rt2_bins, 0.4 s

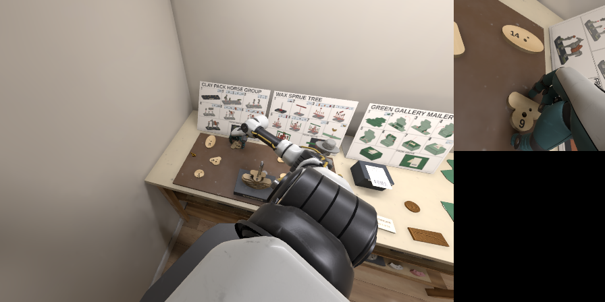R 432 -530 30, -1 0 -100, 98 18 -1, 42, tips 15 8 125, 15 85 125, 6 44 74, -10 40 66, -21 39 60. Base. Head -45 50. Camera 45 -61 694, 45 -45 -77, -71 -71 0

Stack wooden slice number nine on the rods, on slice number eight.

0 128 128 126 128 128 128 161 128 131 128 128 125 128 128 128 128 128 128 128 128 128 128 128 128 128 128 128
